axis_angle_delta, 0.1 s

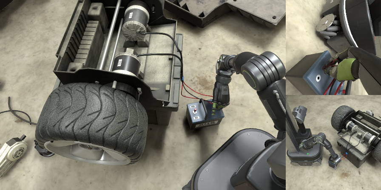R 370 -181 138, 21 33 -92, -88 48 -3, 0, tips 27 45 112, 32 71 114, 6 50 63, -12 48 56, -38 111 80. Camera 172 295 1119, 42 -23 -88, -63 -77 -10

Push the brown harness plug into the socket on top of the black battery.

position: 0.1 -0.1 -0.2; rotation: 0.34 0.49 -0.80 3.1; thumb: 0.1 1.8 -0.9; index: -0.2 -0.9 -0.1; middle: 0.0 0.0 0.0; ring: 0.0 0.0 0.0; little: 0.0 0.0 0.0
